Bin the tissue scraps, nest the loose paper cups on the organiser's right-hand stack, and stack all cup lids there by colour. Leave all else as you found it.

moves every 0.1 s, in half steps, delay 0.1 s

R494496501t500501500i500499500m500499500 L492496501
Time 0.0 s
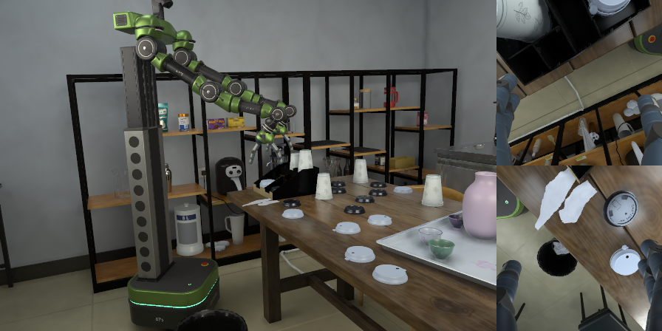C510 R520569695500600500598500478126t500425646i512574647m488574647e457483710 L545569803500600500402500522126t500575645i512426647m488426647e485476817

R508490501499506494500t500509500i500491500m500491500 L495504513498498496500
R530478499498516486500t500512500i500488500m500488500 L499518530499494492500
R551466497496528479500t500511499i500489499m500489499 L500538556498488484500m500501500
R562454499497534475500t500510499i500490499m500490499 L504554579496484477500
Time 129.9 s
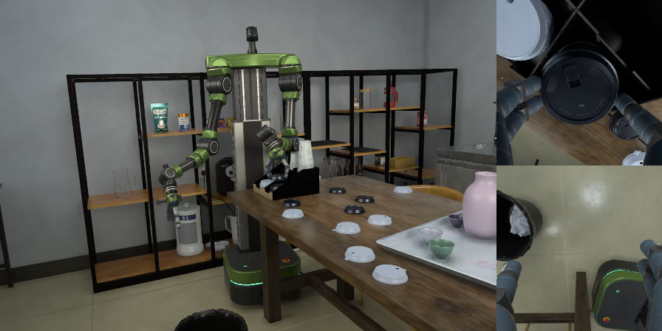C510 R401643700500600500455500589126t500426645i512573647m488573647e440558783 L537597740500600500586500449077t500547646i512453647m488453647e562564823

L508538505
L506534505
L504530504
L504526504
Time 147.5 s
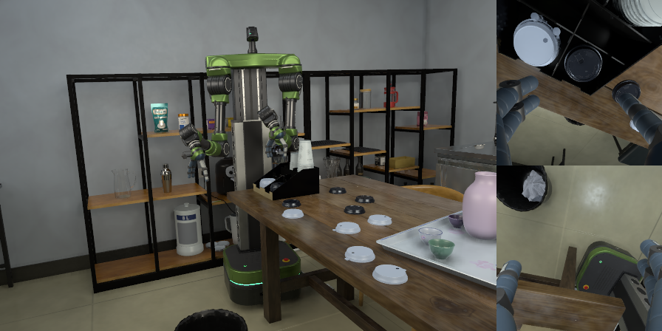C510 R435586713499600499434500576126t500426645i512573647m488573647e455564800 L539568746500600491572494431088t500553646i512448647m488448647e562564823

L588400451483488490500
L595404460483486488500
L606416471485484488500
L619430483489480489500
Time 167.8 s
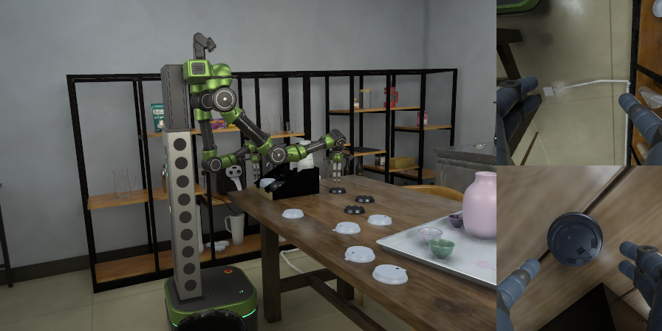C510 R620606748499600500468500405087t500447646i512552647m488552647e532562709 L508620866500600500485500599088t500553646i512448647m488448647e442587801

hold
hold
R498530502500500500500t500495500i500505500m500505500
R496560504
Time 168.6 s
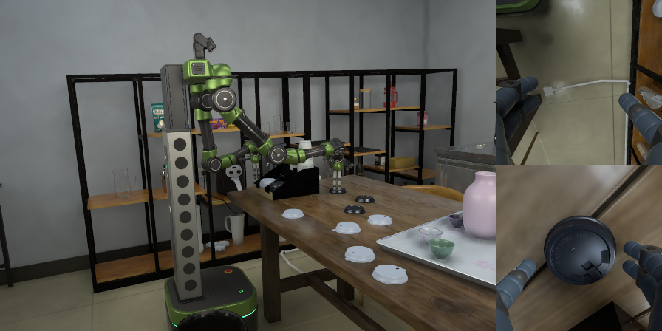C510 R620618749500600500468500405097t500442646i512556647m488556647e531563709 L508620866500600500485500599088t500553646i512448647m488448647e442587801

hold
hold
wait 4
R496496500
hold
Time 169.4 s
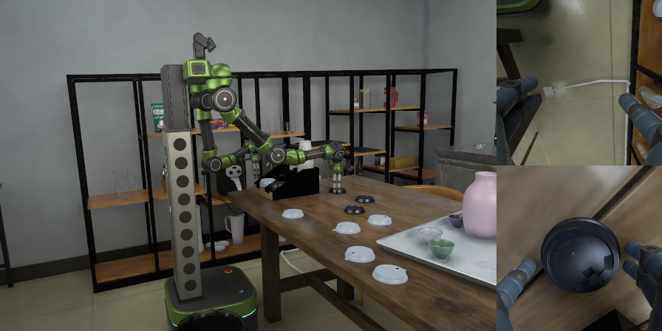C510 R620620749500600500468500405097t500442646i512557647m488556647e531563709 L508620866500600500485500599088t500553646i512448647m488448647e442587801

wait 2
Rt500504500i500496500m500497500
Rt500512500i500489500m500489500
Rt500512500i500489500
Rt500512500i500489500m500489500
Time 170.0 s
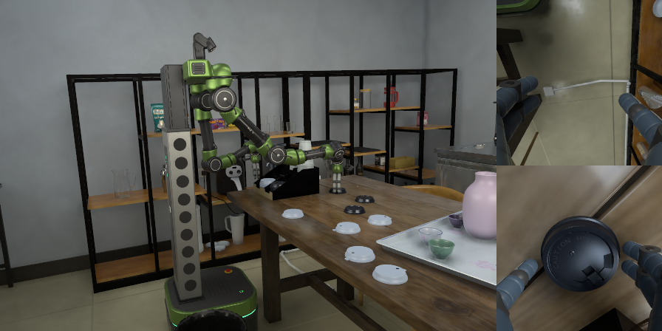C510 R620620749500600500468500405083t500449646i512550647m488550647e531563709 L508620866500600500485500599088t500553646i512448647m488448647e442587801

Rt500505500i500495500m500495500
Rt500503500i500498500m500499500
Rt500506500i500496500m500496500
Rt500509500i500494500m500494500
hold
Rt500509500i500492500m500492500
R498484496
R495458493
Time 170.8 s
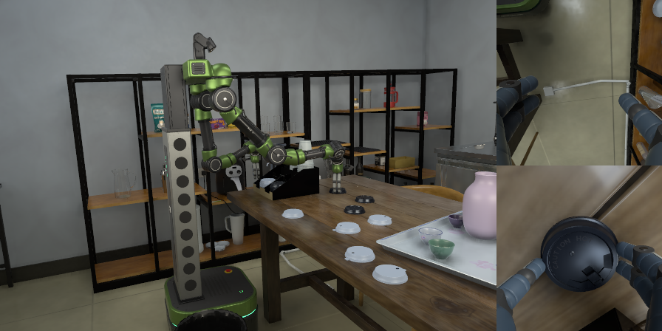C510 R620620749500600500468500405076t500454646i512547647m488547647e531563709 L508620866500600500485500599088t500553646i512448647m488448647e442587801

R484434476t500509499
R465422452
R448428426
R432440406
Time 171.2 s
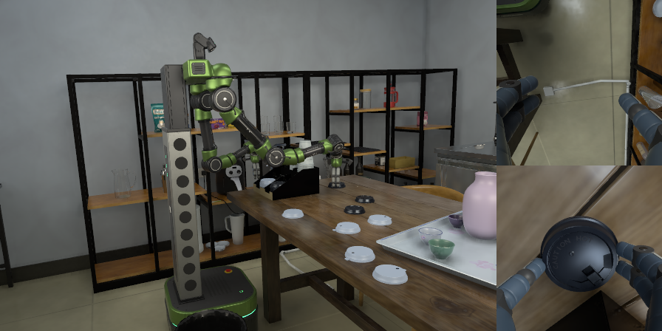C510 R617610744501600500468500405076t500454645i512547647m488547647e529565707 L508620866500600500485500599088t500553646i512448647m488448647e442587801

R422450397
R417454395
R410454400
R403452407
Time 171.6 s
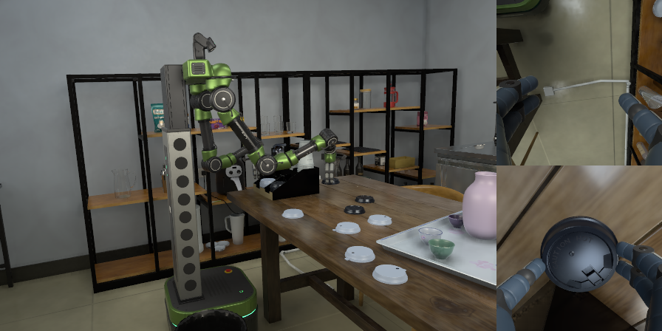C510 R604601728501600501468501405076t500454645i512547647m488547647e519573700 L508620866500600500485500599088t500553646i512448647m488448647e442587801

R396450422
R386446440
R381442463500500502500
R380438493502502498500
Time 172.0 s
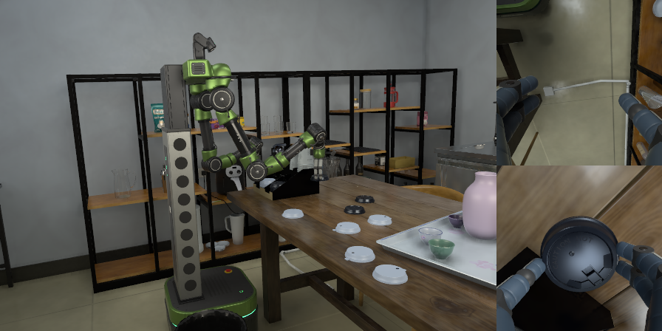C510 R586592715501600501468501405076t500454645i512547647m488547647e507579694 L508620866500600500485500599088t500553646i512448647m488448647e442587801

R381440521504504496500
R384446550504504496500
R384462566
R384482572500498502500
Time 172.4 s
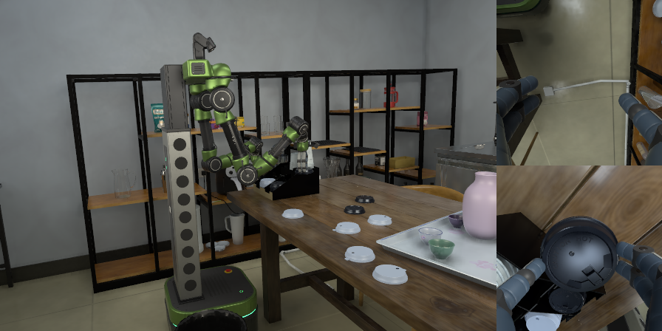C510 R565582721504600502466504406076t500454645i512547647m488547647e493584695 L508620866500600500485500599088t500553646i512448647m488448647e442587801

R383502574497496506500
R388516572497496508500
R400528570497498508500
R417538562
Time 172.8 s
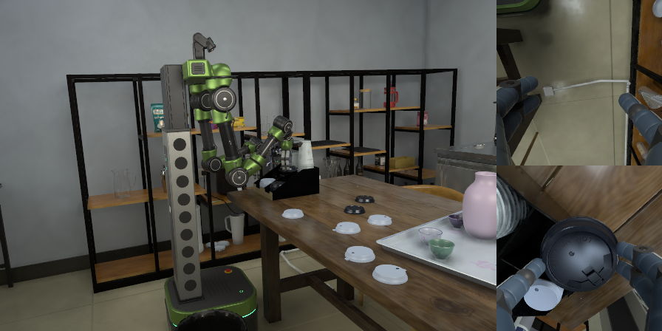C510 R548583732502600501468501405076t500454645i512547647m488547647e483586696 L508620866500600500485500599088t500553646i512448647m488448647e442587801

R438546550
R460550534
R478552520
R489550511
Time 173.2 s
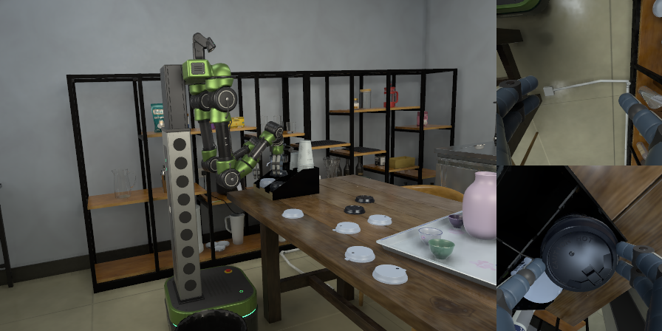C510 R538591740500600500468500405076t500454645i512547647m488547647e472587693 L508620866500600500485500599088t500553646i512448647m488448647e442587801

R495546508
R501542508
R503536506
R504532504
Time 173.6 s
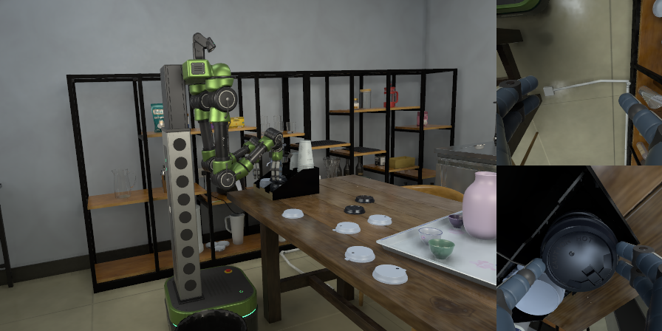C510 R538599742500600500468500405076t500454645i512547647m488547647e467587690 L508620866500600500485500599088t500553646i512448647m488448647e442587801

R502528502
R502526500
R500520500
hold
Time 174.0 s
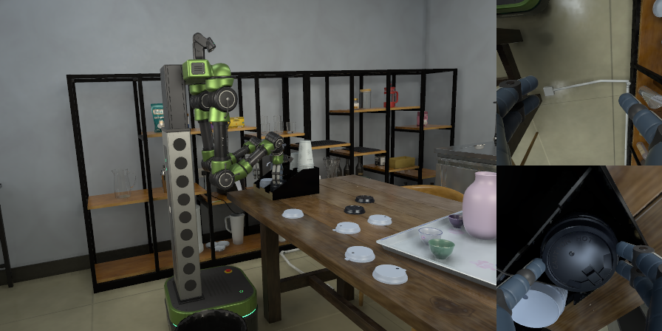C510 R538604742500600500468500405076t500454645i512547647m488547647e465587689 L508620866500600500485500599088t500553646i512448647m488448647e442587801

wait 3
Rt500504500i500496500m500496500
Rt500499500i500500501m500500501
Rt500499500i500502500m500502500
R498494498t500498500i500503500m500503500
R498472498t500496500i500504500m500504500
